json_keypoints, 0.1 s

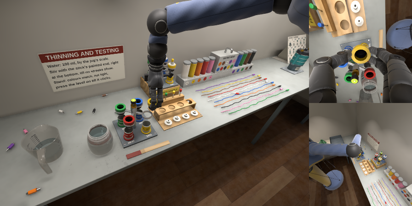R 701 -396 211, 1 -1 -100, -86 52 -1, 46, tips 0 -35 176, 15 32 178, -15 35 178. Base. Camera 280 45 695, 53 -57 -63, -69 -72 7
{"arm": {"points": [699.5, -394.6, 331.0, 728.7, -413.3, 211.5, 672.3, -379.4, 210.5], "thumb": [0.0, -35.0, 176.1], "index": [15.2, 32.1, 178.0], "middle": [-15.2, 34.5, 178.0]}, "base": [0.0, 0.0, 0.000]}

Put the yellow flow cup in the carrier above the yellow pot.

{"arm": {"points": [702.7, -363.7, 302.6, 725.4, -377.9, 182.8, 681.4, -351.5, 182.4], "thumb": [0.0, -24.4, 173.6], "index": [15.2, 22.6, 176.1], "middle": [-15.2, 24.7, 175.5]}}
